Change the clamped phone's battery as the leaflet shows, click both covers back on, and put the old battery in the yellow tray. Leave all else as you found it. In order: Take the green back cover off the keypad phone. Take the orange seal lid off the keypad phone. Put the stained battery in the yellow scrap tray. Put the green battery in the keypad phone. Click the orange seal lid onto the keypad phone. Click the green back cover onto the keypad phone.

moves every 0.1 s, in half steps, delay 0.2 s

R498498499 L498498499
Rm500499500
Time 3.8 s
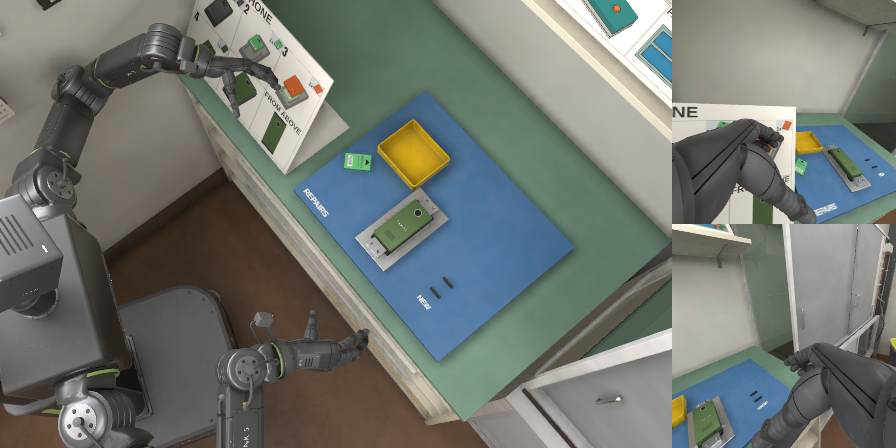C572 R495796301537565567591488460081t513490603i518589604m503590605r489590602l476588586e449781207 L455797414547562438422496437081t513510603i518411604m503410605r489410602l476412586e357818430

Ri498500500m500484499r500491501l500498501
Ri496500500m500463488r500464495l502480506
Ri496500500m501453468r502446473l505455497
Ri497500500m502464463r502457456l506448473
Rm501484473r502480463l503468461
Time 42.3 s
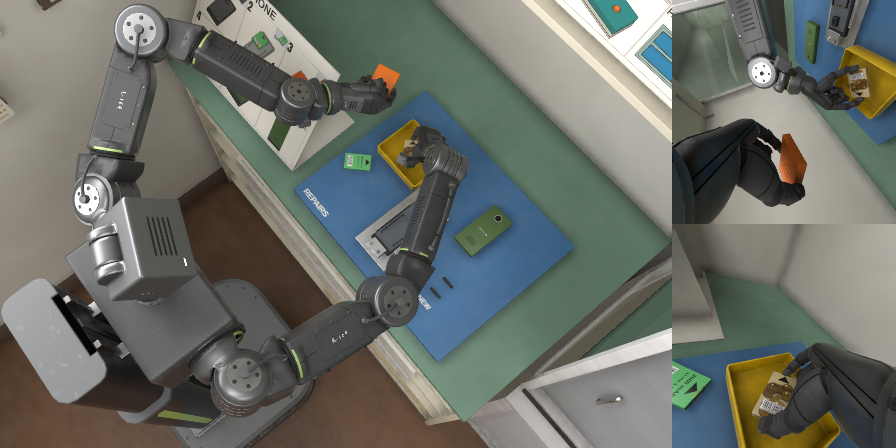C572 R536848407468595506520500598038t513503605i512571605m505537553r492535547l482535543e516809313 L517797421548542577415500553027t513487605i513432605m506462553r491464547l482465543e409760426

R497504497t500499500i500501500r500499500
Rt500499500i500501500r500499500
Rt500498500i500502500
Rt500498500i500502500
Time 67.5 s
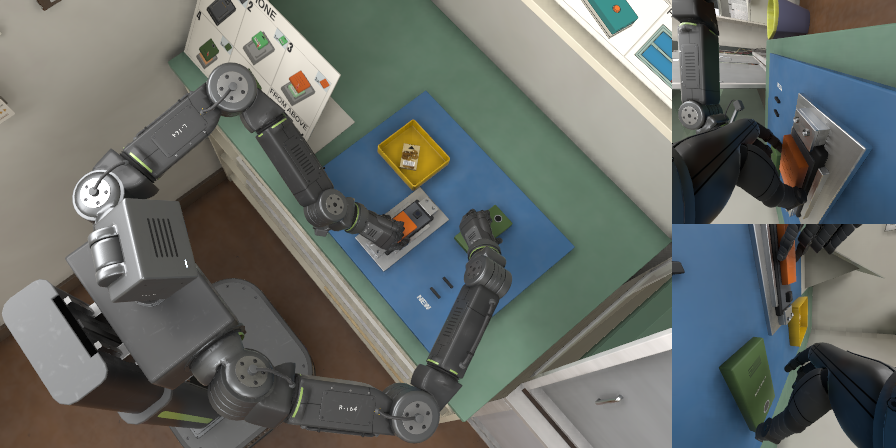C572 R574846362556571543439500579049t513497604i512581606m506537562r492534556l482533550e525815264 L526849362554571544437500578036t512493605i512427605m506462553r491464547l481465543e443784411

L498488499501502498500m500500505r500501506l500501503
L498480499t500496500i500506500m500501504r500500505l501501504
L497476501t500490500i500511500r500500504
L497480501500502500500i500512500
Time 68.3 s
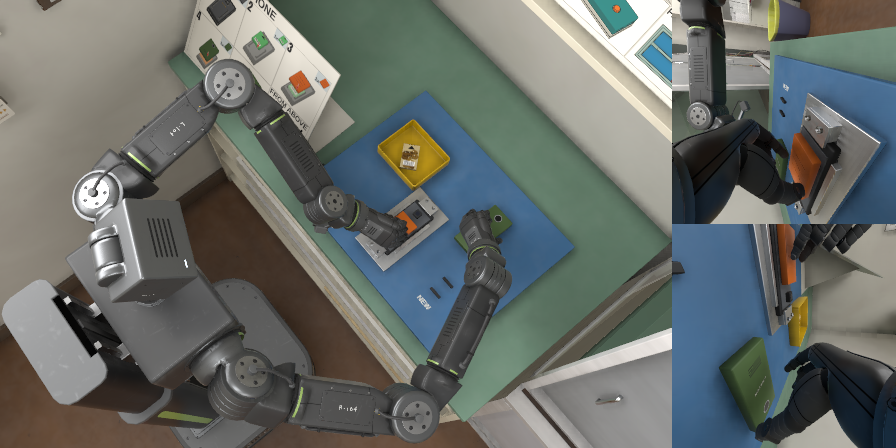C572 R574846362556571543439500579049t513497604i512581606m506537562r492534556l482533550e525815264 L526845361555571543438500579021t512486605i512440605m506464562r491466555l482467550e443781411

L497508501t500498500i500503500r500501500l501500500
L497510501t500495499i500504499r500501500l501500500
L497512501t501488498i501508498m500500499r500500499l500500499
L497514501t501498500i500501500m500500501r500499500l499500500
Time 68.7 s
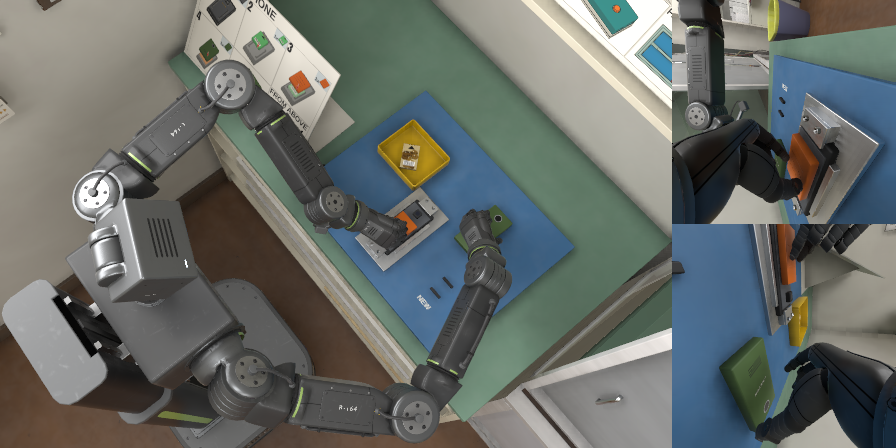C572 R574846362556571543439500579049t513497604i512581606m506537562r492534556l482533550e525815264 L526846361555571543438500578015t513481605i513444605m506464562r491466555l482467550e443781411

L497516501i500498500
L497518501i500497501r500500501l500500501
Lt502503501
L497514501t503504501i500497501
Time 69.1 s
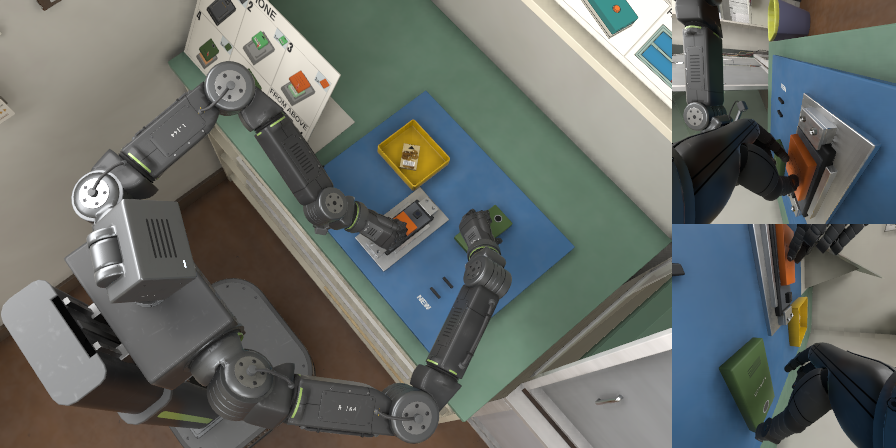C572 R573846362556571543439501579049t513497604i512581606m506537562r492534556l482533550e525815264 L526847361556570543438501578009t511476604i513445604m506464562r492466555l481467550e443783411

L497510501t503505501i500496501
L499500502t504511501i501490501
L497486501501500503500t504518500i501482500
L497476501t505525499i502474499
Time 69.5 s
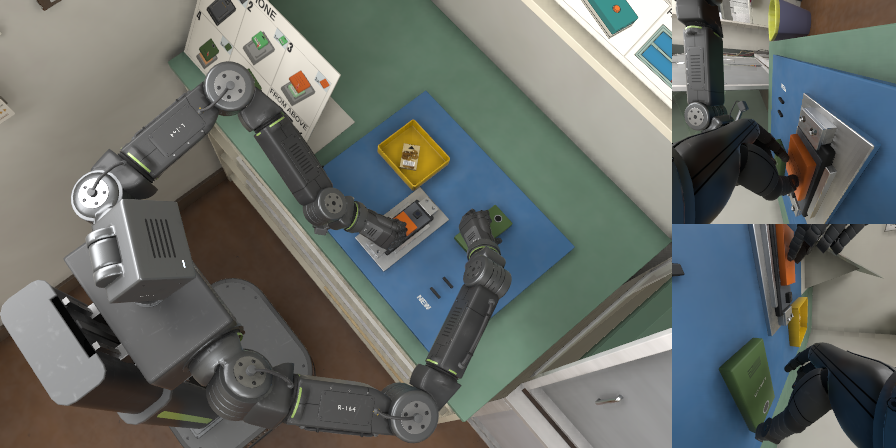C572 R573846362556571543439501579049t513497604i512581606m506537562r492534556l482533550e525815264 L526847361556570543438501578010t511476604i512445605m506464563r492466556l482467550e443783411

L498468499t503521499i502474498
L496470499t499507500i500492500
Lt497498500i498503501
Li498508501
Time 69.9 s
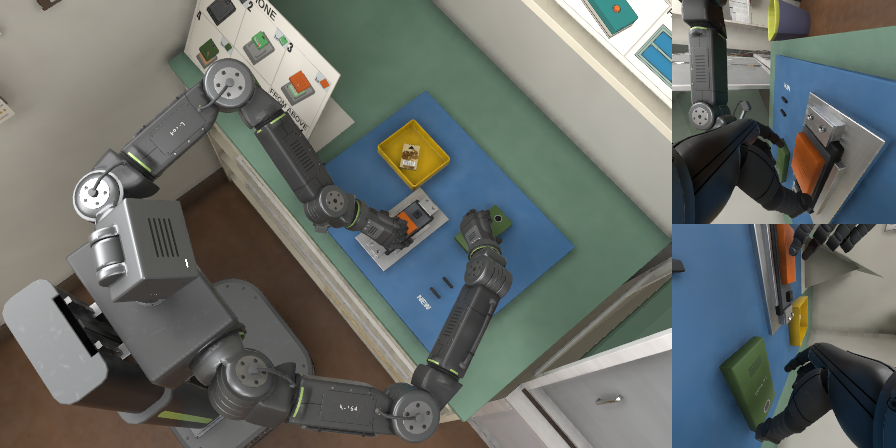C572 R574846362556571543439500579049t513497604i512581606m506537562r492534556l482533550e525815264 L527844361556571544438500578049t516501604i514417604m506464563r492466556l482467550e443780411

Lt499497500
Li500502500
hold
L497496501t500502500i500498500
R496506499 L497488501t500505500i500495500
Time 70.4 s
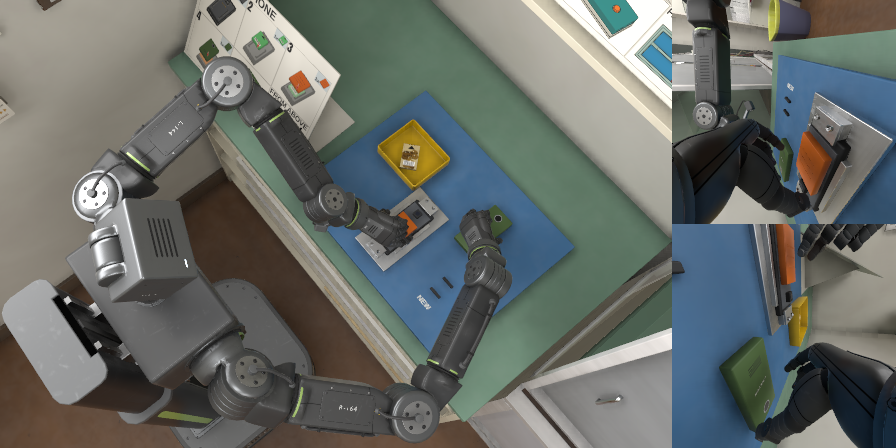C572 R574846362556571543439500579049t513497604i512581606m506537562r492534556l482533550e525815264 L526842361555571544438500578041t513497604i512424605m506464563r492466556l482467550e443778411

R496516499503500499500 L498478508
R496530499 L499466529
R496538499t500503500i500498500 L499456556
R496536499t500505500i500496500 L501452584
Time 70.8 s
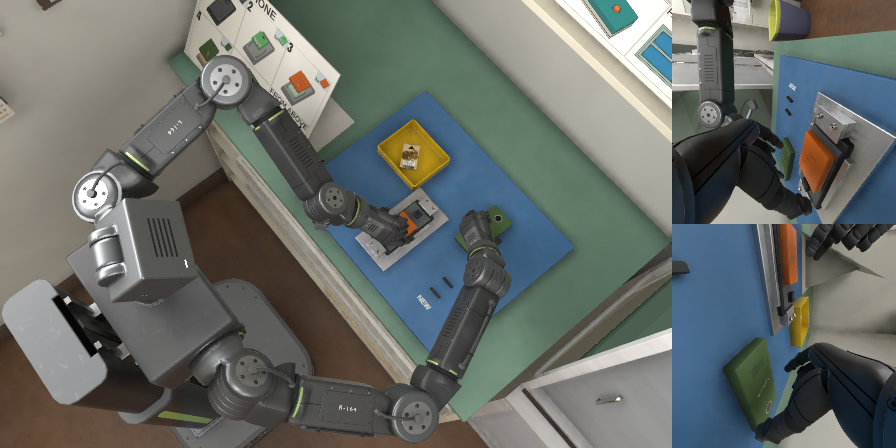C572 R574848362556571543439500579049t513497604i512581606m506537562r492534556l482533550e525815264 L526840362555571544438500578047t513501604i512420605m506464563r492466556l482467550e442777411

R496526499t500505500i500496500 L501450603
R496516499t500505500i500496500 L502450614
Rt500505500i500496500 L504450616
Rt500505500i500496500 L503452610
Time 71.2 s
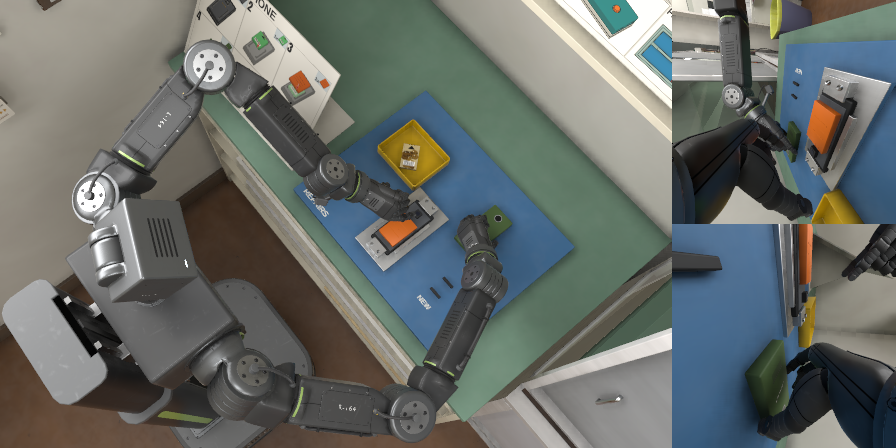C572 R574853362556570544439500579042t513502604i512577606m506537562r492534556l482533550e523818264 L527833375556571544438500579048t513502604i512419605m506464563r492466556l482467550e436770415

Rt500504500i500496500 L503456599
Rt500501500i500499500 L502466576e486442483
Rt500507500i500493500m500500499r500500499l500500499 L500476552
Rt501514499i501486499m500500497r500500497l501500498 L497486529
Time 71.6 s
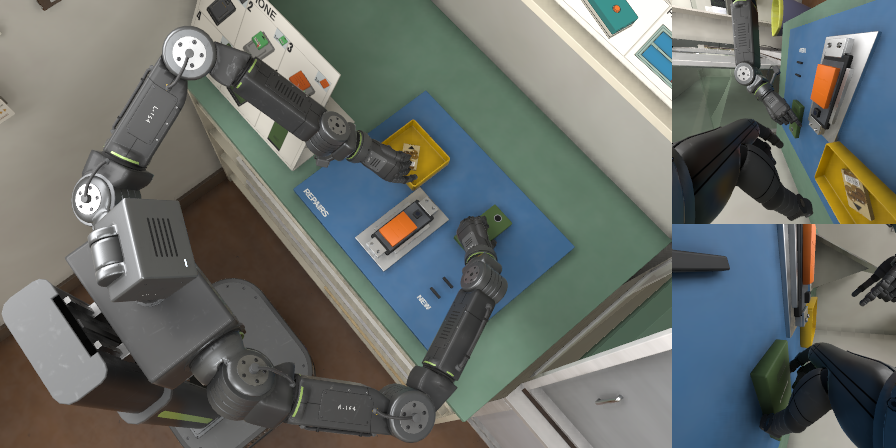C572 R574854361556570544439500579037t513506604i512574605m506537562r492534556l482533550e523819264 L528826393556571543438500579048t513502604i512419605m506464563r492466556l482467550e429761417

Rt501518499i501482499
Rm500500497l501500498
Rt501520498i502481498m500500497r500500498l501500498
Rr500500498
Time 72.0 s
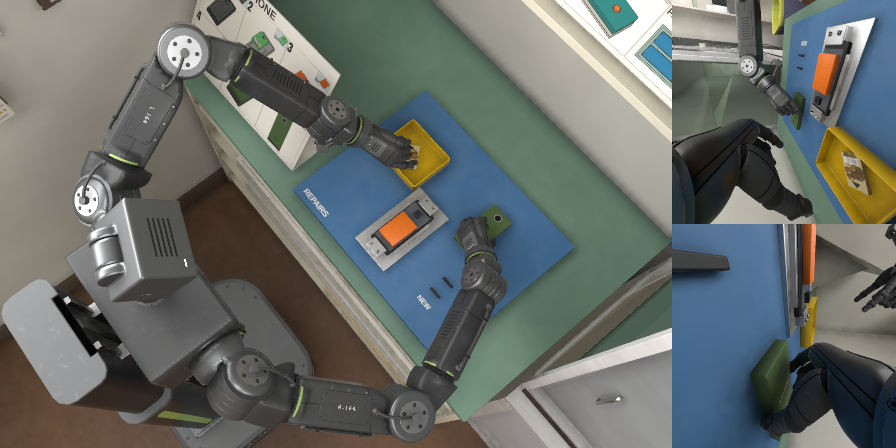C572 R574854361556570544439500579035t513507604i512572605m506537559r492534553l483533548e523818264 L528823398556571544438500578048t513502604i512419605m506464563r492466556l482467550e427755415

Rm500500497r500500498l500500498
Rr500500498l500500498 L498498499
hold
R497496501m500500498r500500498l500500498
R497492501
R497480501
R496464501m500501499r500501499l500501499
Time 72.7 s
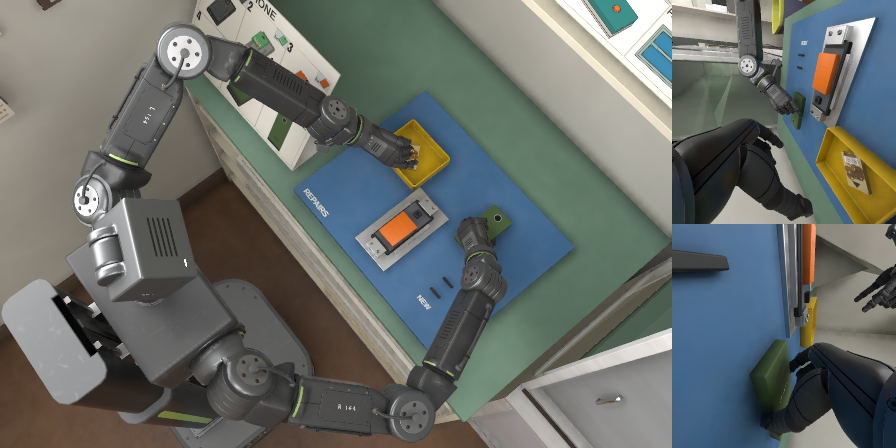C572 R574854361556570544439500579035t512507605i513572605m506537555r492534550l482533545e523818264 L528823398556571544438500578048t513502604i512419605m506464563r492466556l482467550e428755415

R484444499
R465432499
R430444501
R403466503t502520498i501481498r500501499l500501500
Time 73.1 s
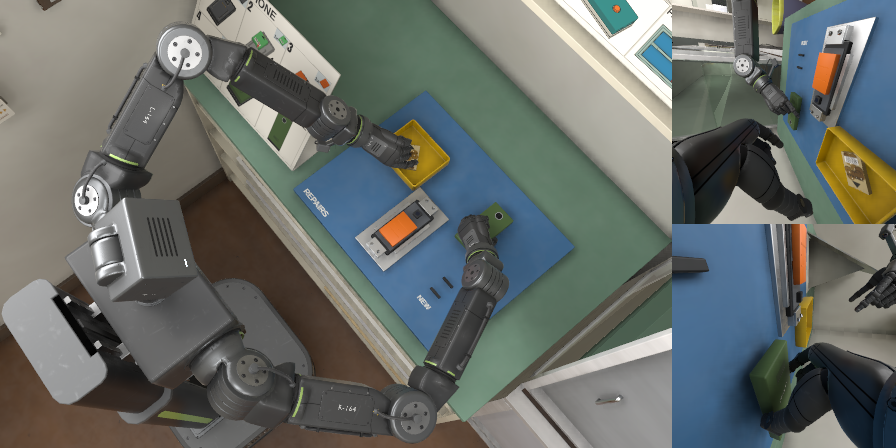C572 R573850362556570544439500579035t512507605i513572605m506538553r492534548l482534543e524817263 L528823398556571544438500578048t513502604i512419605m506464563r492466556l482467550e428755415

R381488505
R372496506
R369498505
R370500506
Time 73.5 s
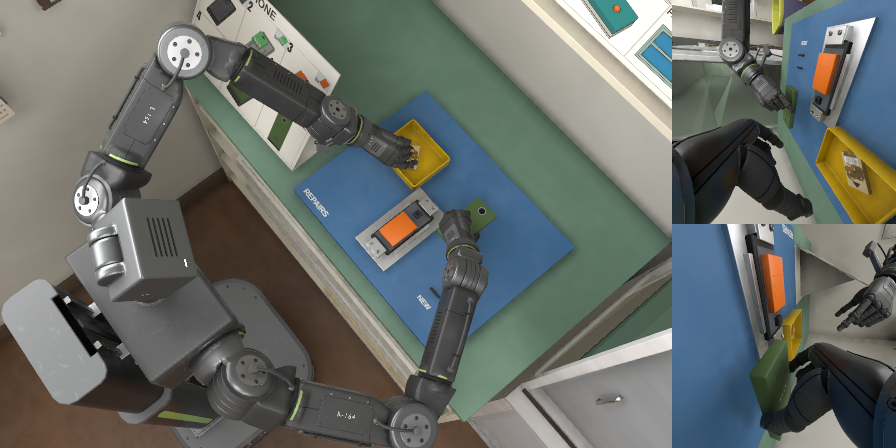C572 R560843362557570543439500579035t513507605i513572605m506538553r492535548l482534543e524814257 L528823398556571544438500578048t513502604i512419605m506464563r492466556l482467550e428755415

R379502504502498501500
R394504505
R420508502
R447512502
